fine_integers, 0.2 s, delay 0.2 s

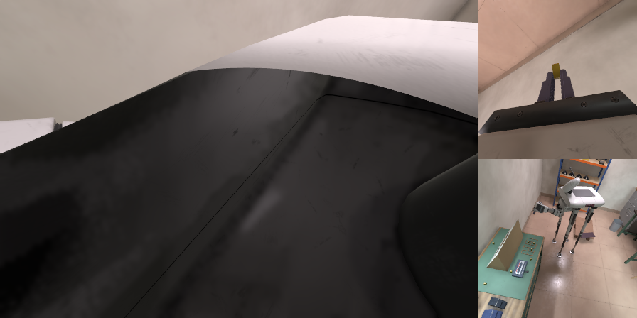R 531 -291 692, 27 -29 -92, 73 68 0, 13. Base. Head -52 52. Camera 217 -59 1198, 38 -49 -78, -78 -62 0
53084,-29110,69249,11047,25218,-2278,1298,0,0,0,-9020,9021

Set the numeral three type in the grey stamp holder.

53083,-29106,72970,11043,25221,-2275,786,2,7,0,-9018,9020
